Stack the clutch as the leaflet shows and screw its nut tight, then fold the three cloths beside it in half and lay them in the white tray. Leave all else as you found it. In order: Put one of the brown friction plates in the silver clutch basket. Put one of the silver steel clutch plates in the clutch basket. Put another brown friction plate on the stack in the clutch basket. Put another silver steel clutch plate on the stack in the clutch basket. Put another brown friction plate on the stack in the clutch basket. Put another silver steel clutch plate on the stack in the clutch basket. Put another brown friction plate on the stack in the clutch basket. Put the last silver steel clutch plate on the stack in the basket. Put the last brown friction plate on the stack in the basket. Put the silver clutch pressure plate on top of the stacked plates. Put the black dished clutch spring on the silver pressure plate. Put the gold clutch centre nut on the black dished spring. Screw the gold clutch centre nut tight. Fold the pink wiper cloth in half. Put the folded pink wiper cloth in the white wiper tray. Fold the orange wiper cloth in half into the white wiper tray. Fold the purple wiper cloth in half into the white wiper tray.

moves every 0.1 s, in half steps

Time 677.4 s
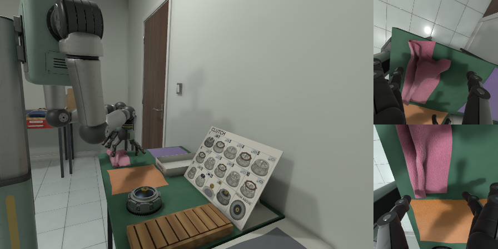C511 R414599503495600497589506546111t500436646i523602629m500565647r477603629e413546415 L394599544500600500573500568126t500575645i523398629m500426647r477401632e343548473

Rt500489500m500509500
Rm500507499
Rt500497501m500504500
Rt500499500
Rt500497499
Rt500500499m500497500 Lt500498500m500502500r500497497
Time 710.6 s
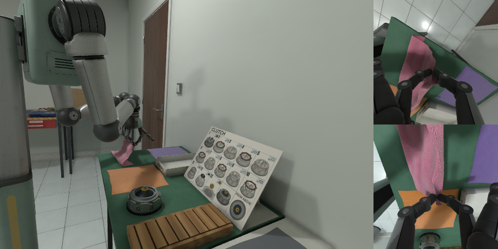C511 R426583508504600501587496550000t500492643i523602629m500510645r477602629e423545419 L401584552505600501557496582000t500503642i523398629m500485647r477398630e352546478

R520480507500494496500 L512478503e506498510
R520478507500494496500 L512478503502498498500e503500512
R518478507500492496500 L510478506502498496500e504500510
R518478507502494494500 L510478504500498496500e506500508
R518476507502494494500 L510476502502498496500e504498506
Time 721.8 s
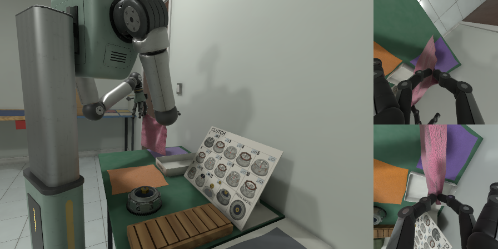C511 R467552526523597509558479579000t500493643i523602629m500510645r477602629e475530440 L428551558524597510525484595000t500503642i523398629m500485647r477398630e383538479

hold
hold
hold
hold
hold
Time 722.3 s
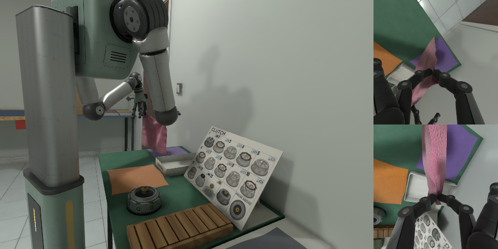C511 R467552526523597509558479579000t500493643i523602629m500510645r477602629e475530440 L428551558524597510525484595000t500503642i523398629m500485647r477398630e383538479

hold
hold
hold
hold
hold
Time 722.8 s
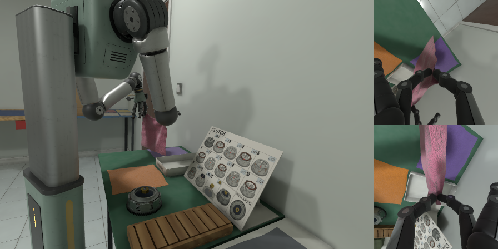C511 R467552526523597509558479579000t500493643i523602629m500510645r477602629e475530440 L428551558524597510525484595000t500503642i523398629m500485647r477398630e383538479

R504496498504498496500 L502500496498498496500
R510496498506496490500 L504500494498496494500
R516496497507492488500 L508500492496494492500
R520494497507490488500 L511500489496492490500e508498492
R526494499505488486500 L515500485496488490500e500500492
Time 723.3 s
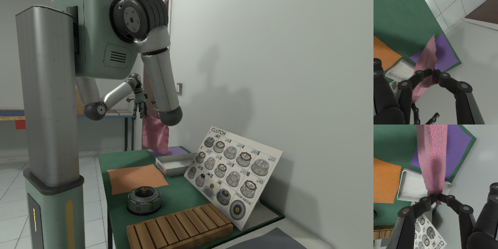C511 R471552527530594515551471581000t500493643i523602629m500511645r477602629e480529438 L430551557529595508520486597000t500503642i523398629m500485647r477398630e385537477

R532496500503488486500 L515500483494488492500e500500492
R534496502501486488500 L517498481494488492500e500500492
R534496502500484492500 L519498479496486494500e492502494
R534496502496484494500 L521498477496486496500e488504497
R534496500494486494500 L521496477496486498500e492502496
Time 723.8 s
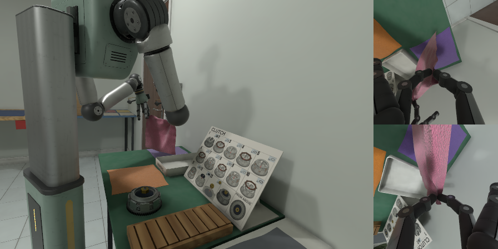C511 R480551528537591519537467587000t500493643i523602629m500511645r477602629e486529436 L435551552534594507507490599000t500503642i523398629m500485647r477398630e383538474

R532496502496486496500 L519494477496486498500e494502496
R532496502496484496500 L519496475494486496500e494502496
R530496501494484496500 L521496473494486496500e492502496
R530494503492484494500 L521496473494486498500e492502498
R530494503492484496500 L519496473494484500500e490502502
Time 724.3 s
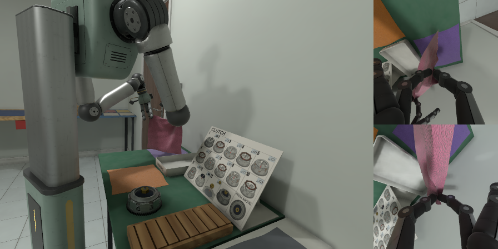C511 R489550529538590519522471593000t500493643i523602629m500511645r477602629e487528435 L441551545535594507493495600000t500503642i523398629m500485647r477398630e380538473

R530494503492484496500 L521494473494484500500
R526496503490484496500 L521494473494484500500
R526494505488484497500 L521494471494484500500
R526492505488484497500 L521494469494484500500
R526492503488482497500 L521494469494484500500
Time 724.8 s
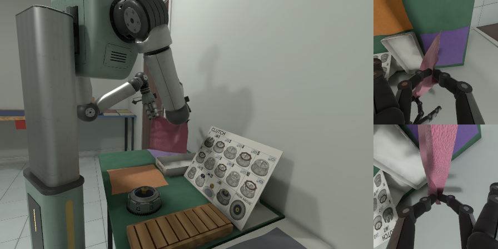C511 R497549531538591516506481598000t500493643i523602629m500511645r477602629e486528438 L447549538533594508477500597000t500503642i523398629m500485647r477398630e376539475

R524494503488482499500 L521494469494484500500
R524496503486484499500 L522494467492484500500
R520496501488484497500 L520496467492484498500
R520496499488482499500 L520498467494484498500
R518494499488482499500 L520496463494484500500
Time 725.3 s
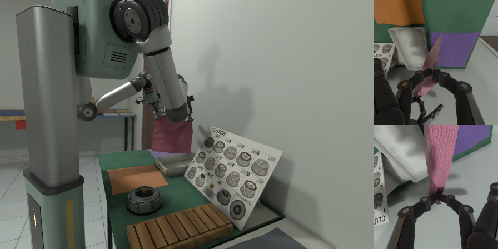C511 R504548532537592511489493599000t500493643i523602629m500511645r477602629e485526441 L453549530531595507462506592000t500503642i523398629m500485647r477398630e374539478

R516496499486482499500 L522496463494484500500
R516496499488482499500 L520498463494482500500
R516498499488482499500 L522498463494482498500
R514498497490482498500 L522496465494484498500
R514498497492480498500 L522498465494484498500
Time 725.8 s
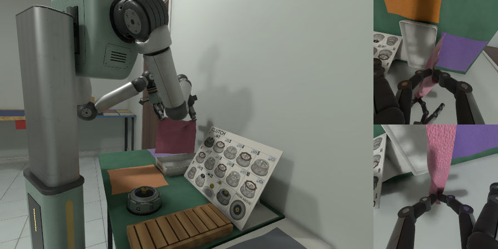C511 R508547532537593506472505596000t500493643i523602629m500511645r477602629e485525444 L460548520530595507447511584000t500503642i523398629m500485647r477398630e374539482

R512498497494482498500 L522500465494484498500
R510498496494484498500 L520498467496486498500
R508498496494486500500 L519498473496488500500
R508498498496490500500 L515498479496490500500
R506498498498492498500 L511498483496492498500
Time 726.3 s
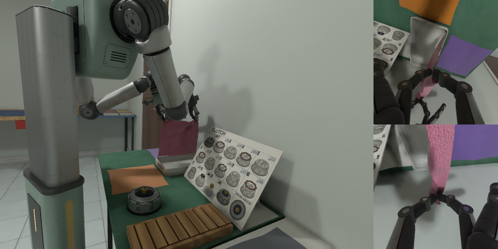C511 R512547531536593506458510590000t500493643i523602629m500511645r477602629e485525444 L465548512530595507436514576000t500503642i523398629m500485647r477398630e375538485

R504498498498494498500 L507498488
hold
L500498496
L498498498500498500500
R498498498
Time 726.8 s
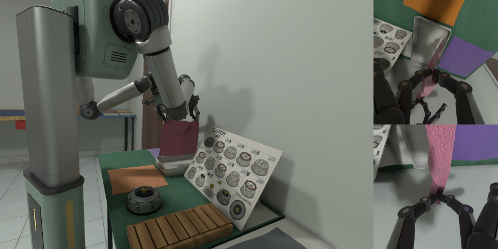C511 R512547531537593506456511589000t500493643i523602629m500511645r477602629e485525444 L466548511530595507435515574000t500503642i523398629m500485647r477398630e376538485

hold
hold
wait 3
R498502502500498500500 L500500498500498500500
R496506506498496500500 L500502498500496500500
R494510510498494500500 L502504500498494500500
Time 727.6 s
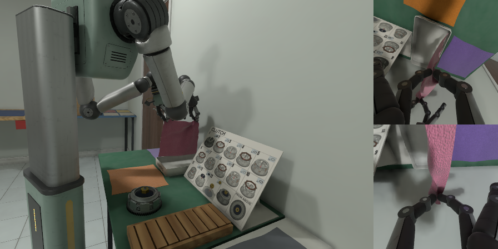C511 R512549532537593506454512588000t500493643i523602629m500511645r477602629e485524445 L467549511530595507433516573000t500503642i523398629m500485647r477398630e375538485

R497512512498492500500 L502506500498494500500
R497516512496492500500 L502508500498492498500
R497520512496492500500 L504510500498492498500
R496522510498492502500 L504510500498494500500
R498520508498494502500 L504510498498494502500
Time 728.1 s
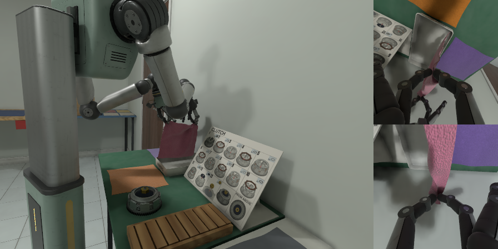C511 R511554536535593506448514584000t500493643i523602629m500511645r477602629e486523447 L468552512529595507428517568000t500503642i523398629m500485647r477398630e376538485

R500520506498496502500 L504510498
R500518504500496500500 L502512498498496500500
R500518502500496502500 L502512498498496500500
R500518500 L502512496
R498518500498498502500 L502512496500498502500
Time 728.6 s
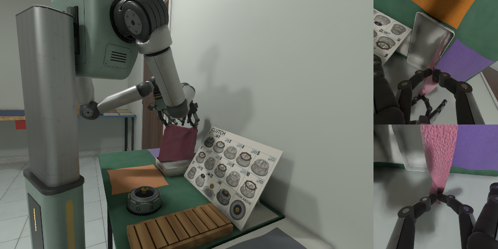C511 R512560538534594506445515582000t500493643i523602629m500511645r477602629e486523447 L469555511528596506426517565000t500503642i523398629m500485647r477398630e376538484

R500516498 L500512496
R502516496500498502500 L502512494500500502500
R504516490500500504500 L504514492498500502500
R505516484 L505514488500502502500
R507514480500502502500 L505514484500502504500
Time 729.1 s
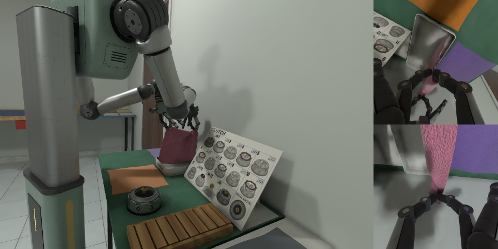C511 R513565535532595505445514582000t500493643i523602629m500511645r477602629e486524445 L470560509526596506426516565000t500503642i523398629m500485647r477398630e376538483

R509514480500504504500 L505514484500502504500
R507514482 L505514486500502502500
R507514482500502502500 L505514488500502502500
R507514484500502504500 L505514486500502502500
R507514484 L505512486500502502500
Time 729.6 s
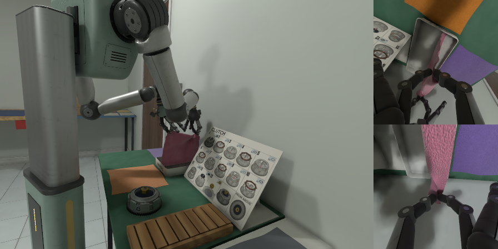C511 R515569531528596505446512583000t500493643i523602629m500511645r477602629e486526441 L472564506523597505427514567000t500503642i523398629m500485647r477398630e377538483

R505514484500502502500 L505514486500502502500
R507514482500502502500 L505514486
R507514482500500504500 L505514484500502502500
R507514484500500504500 L505514484
R505514484500502502500 L505514486500500502500
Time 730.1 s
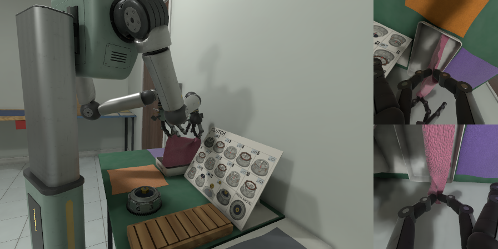C511 R518574527526597504447510584000t500493643i523602629m500511645r477602629e485528438 L474568502521598505427512568000t500503642i523398629m500485647r477398630e378538482

R505516484500502502500 L505514486498500502500
R507514484500502502500 L505514486498502502500
R507514484500502504500 L505516484500502502500
R507514482 L505516486500502502500
R505516484500500502500 L505514486500500502500
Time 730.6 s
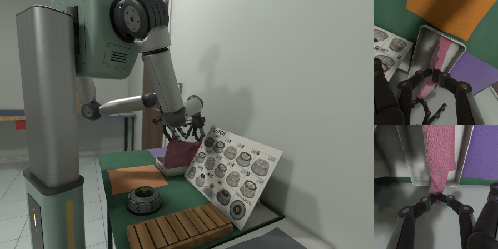C511 R520578522523597504447509585000t500493643i523602629m500511645r477602629e485530434 L476573498519598504428511568000t500503642i523398629m500485647r477398630e380538481

R505514484500500502500 L505514486500500502500
R505514484498502504500 L505516486500502502500
R507516484 L505516486500502502500
R505516484500500502500 L505514486500500502500
R505514484500500504500 L505514486498500502500
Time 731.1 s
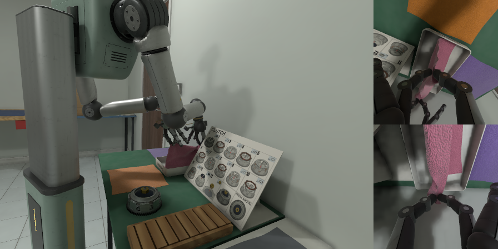C511 R522583518520598503448508585000t500493643i523602629m500511645r477602629e484531432 L478578495517599504428509569000t500503642i523398629m500485647r477398630e381538480

R505514486 L505514486498500504500
R505516486500500504500 L503516486
R505512486 L503512488500502502500
R502508490500502502500 L503510488
R502506492 L502506492
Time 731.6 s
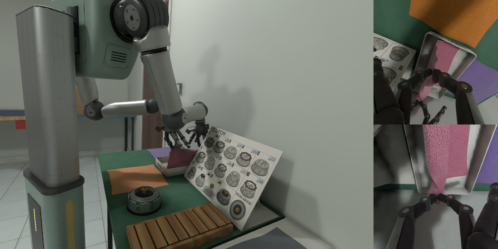C511 R524587515517598503448506585000t500493643i523602629m500511645r477602629e484532430 L480581491514599503428508569000t500503642i523398629m500485647r477398630e384537479

R502504494 L500506494
R500502496 L500502496500500500500
hold
L498498500
hold
hold
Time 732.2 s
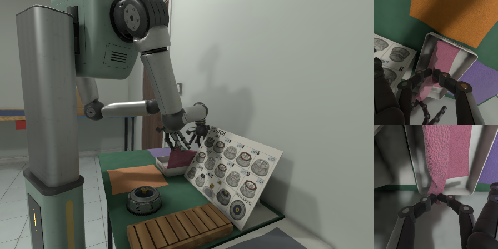C511 R524588514517598503448506585000t500493643i523602629m500511645r477602629e484532429 L480582491514599503428508569000t500503642i523398629m500485647r477398630e384537479

hold
hold
L496498500
R496496500
L496498500
hold
R498498500
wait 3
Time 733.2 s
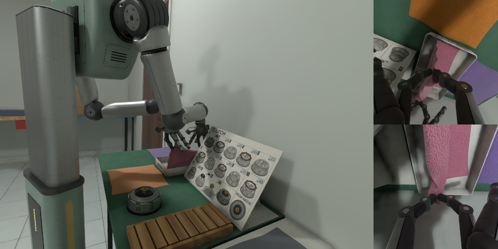C511 R524588515517598503448506585000t500493643i523602629m500511645r477602629e484532429 L480582491514599503428508569000t500503642i523398629m500485647r477398630e384537479

R496494502 L496496502
R496490504 L496492504
R494484506 L494488506
R492480510500500498500 L492484508500498498500
R491474512500500496500 L491482512
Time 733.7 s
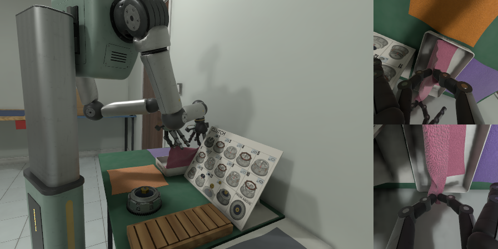C511 R523584517518598503448507585000t500493643i523602629m500511645r477602629e483532431 L479579493515599503428509569000t500503642i523398629m500485647r477398630e383537479

R491472514500500496500 L491478514500500498500
R491470516500500496500 L491476516502500496500
R491470516500500496500 L489476517502500496500
R489470517502500496500 L487478517
R489470517502500496500 L489478517502500496500e496500510
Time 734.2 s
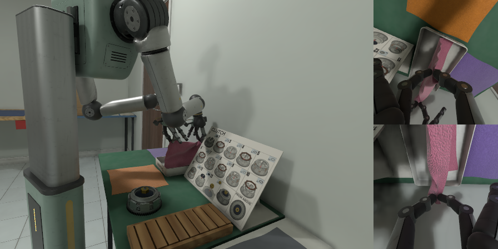C511 R521576521522598504449508586000t500493643i523602629m500511645r477602629e484530434 L476573498517598504428510569000t500503642i523398629m500485647r477398630e381538481

R489470515502500496500 L491476516e496500510
R489470515502500496500 L489476519502502496500e496500506
R491470516500502494500 L489476519
R491470516500502494500 L489478519500502498500
R491472516502502496500 L489478519502502496500
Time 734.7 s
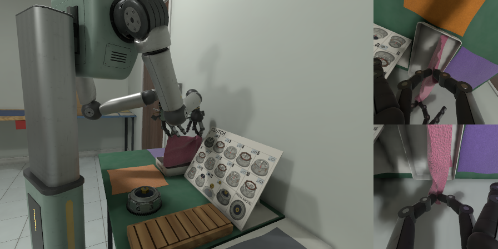C511 R518569526526596504450510586000t500493643i523602629m500511645r477602629e484528438 L474567503521598505430512570000t500503642i523398629m500485647r477398630e379538483

R489470517502502496500 L489478517
R489470515502502496500 L487476519502502496500
R489472515502502496500 L487476521502502496500
R491472516502502496500 L487478521502502496500
R491470516502502496500 L489478521502504496500
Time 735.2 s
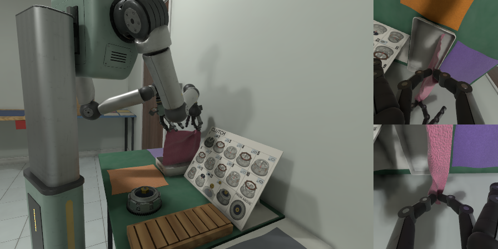C511 R516561531530595505452510587000t500493643i523602629m500511645r477602629e485526442 L471561509525597506432513572000t500503642i523398629m500485647r477398630e377538483

R491476512502502496500 L489480519
R491478510502504496500 L491482514502502498500
R494484508 L492486510
R494488504500500498500 L492492506
R496494500500500498500 L496496502
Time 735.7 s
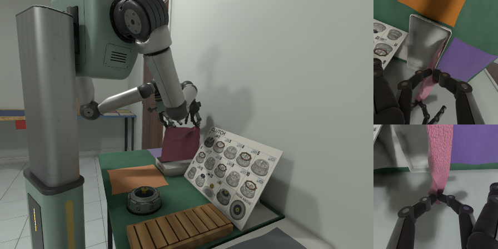C511 R514557533533594505454511588000t500493643i523602629m500511645r477602629e486524445 L469558513526596506433514573000t500503642i523398629m500485647r477398630e377538483

hold
hold
hold
hold
L498498500
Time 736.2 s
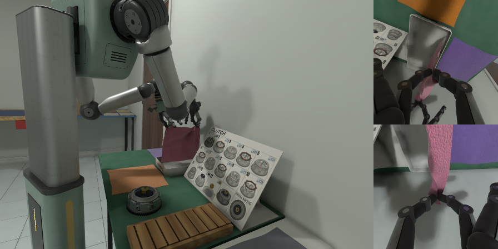C511 R515557533533594505454511588000t500493643i523602629m500511645r477602629e486524445 L469558513526596506433514573000t500503642i523398629m500485647r477398630e377538483

hold
hold
hold
hold
hold
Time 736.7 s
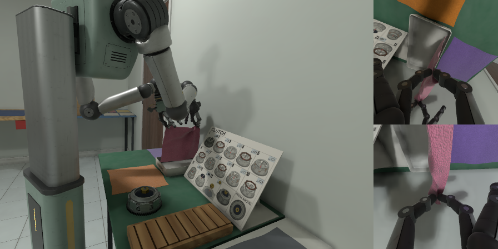C511 R515557533533594505454511588000t500493643i523602629m500511645r477602629e486524445 L469558513526596506433514573000t500503642i523398629m500485647r477398630e377538483

L498498498500502498500
hold
L498498496500500500500
hold
hold
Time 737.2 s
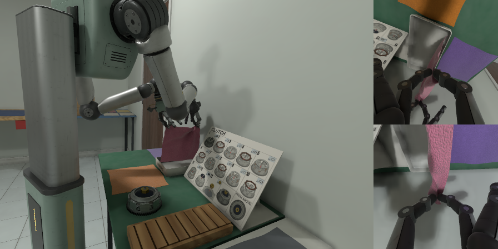C511 R515557533533594505454511588000t500493643i523602629m500511645r477602629e486524445 L469558513527596506433514573000t500503642i523398629m500485647r477398630e377538482

hold
hold
hold
hold
R498500500 L498502500
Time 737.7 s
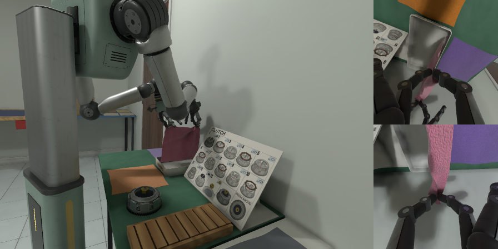C511 R515557533533594505454511588000t500493643i523602629m500511645r477602629e486524445 L469558513527596506433514573000t500503642i523398629m500485647r477398630e377538482

R496506500 L498506500
R496510500 L498508500
R498512500 L496510500
R498516500500500502500 L498514498
R498520498 L500518496
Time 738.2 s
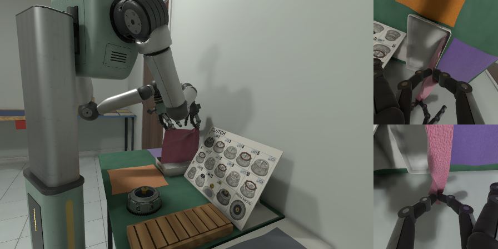C511 R514561534532595505454511588000t500493643i523602629m500511645r477602629e486524444 L469561513527596506433514573000t500503642i523398629m500485647r477398630e376539481

R500520494500500504500 L502520494500500502500
R504520490 L502520492
R503520488500500504500 L504520490500500502500
R505520486 L503518486
R505518486500500504500 L505518486500500502500
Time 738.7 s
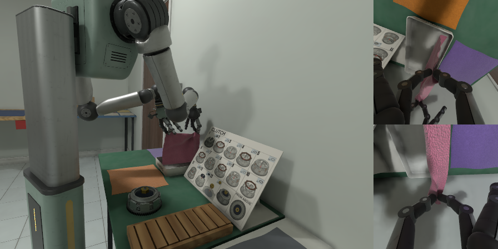C511 R515567532529596505454509588000t500493643i523602629m500511645r477602629e486526442 L470567510525597506433513573000t500503642i523398629m500485647r477398630e375539480

R505516486 L505518486498500504500
R505516486500500504500 L505516486
R507516484 L505516486500500502500
R505516484498500504500 L505516486500502504500
R505514484 L505514486
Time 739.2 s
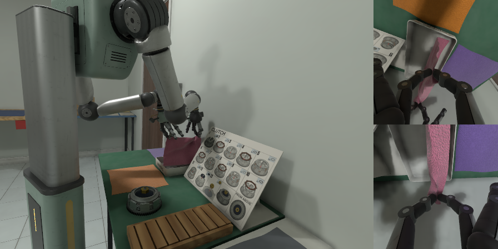C511 R517572528525597504454508588000t500493643i523602629m500511645r477602629e485528439 L472572507521598505433511574000t500503642i523398629m500485647r477398630e377539480

R505516486500500504500 L505516484498500502500
R507516484500500504500 L505516484
R507514484500500504500 L507516484500500502500
R507514484 L507514486500500504500
R505516484498500502500 L505514486
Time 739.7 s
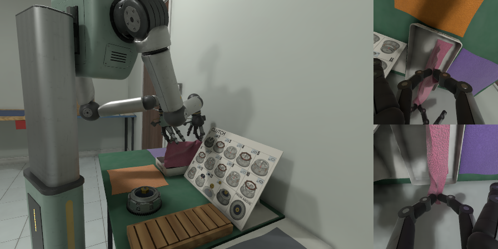C511 R520577524522597504454507588000t500493643i523602629m500511645r477602629e484529436 L474577503519598504433510574000t500503642i523398629m500485647r477398630e378538479

R505516484498502504500 L505516484500500502500
R505514484500502504500 L505516484498500502500
R505514484500500504500 L507514486498502502500
R507514484 L505516484500502502500
R505516486500500502500 L505518486500500504500
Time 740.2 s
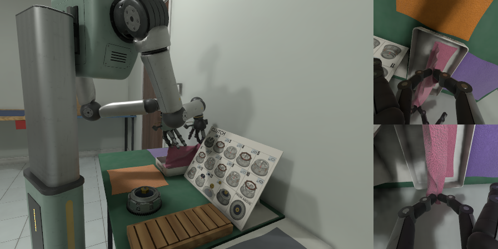C511 R522581520519598504454506589000t500493643i523602629m500511645r477602629e484531433 L476582499516599503433508574000t500503642i523398629m500485647r477398630e380538478

R505518486500500504500 L503518488
R503518488 L503516488500500502500
R503516488498500502500 L503518488500500502500
R503516488498500502500 L505518488
R504516490500500502500 L503514488498500502500
